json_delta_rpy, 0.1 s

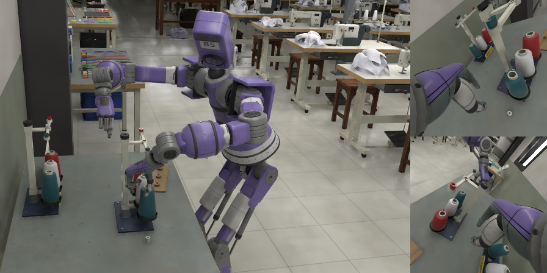R 541 -41 291, 0 0 -100, 32 95 0, 16, tips 15 25 124, 16 68 126, 6 44 74, -10 40 66. L 572 295 206, 0 -2 -100, -60 80 -1, 22, tips 15 -21 124, 15 -73 125, 6 -44 74, -10 -40 66. Base. Camera 1189 1596 985, -52 -77 -37, -84 53 6

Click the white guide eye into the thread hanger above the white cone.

{"left": {"position": {"x": -1.9, "y": 5.3, "z": -23.2}, "rotation": {"roll": 0.1, "pitch": -0.1, "yaw": 0.5}}}
